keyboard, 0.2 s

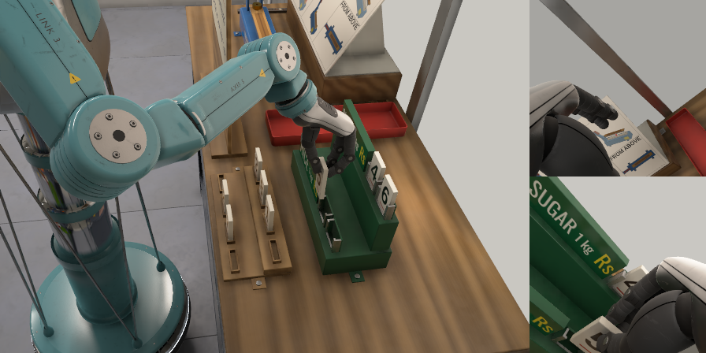R 127 568 592, 1 99 -15, 100 1 10, 3, tips 15 36 124, 21 54 126, 4 55 125. L 37 240 903, 0 100 0, -97 0 -25, 96, tips 15 12 123, 21 -106 124, 4 -106 125. Base. Camera 737, 3 71 70, 100 -5 0

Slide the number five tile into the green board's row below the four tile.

R> d11 f15 s7 x3
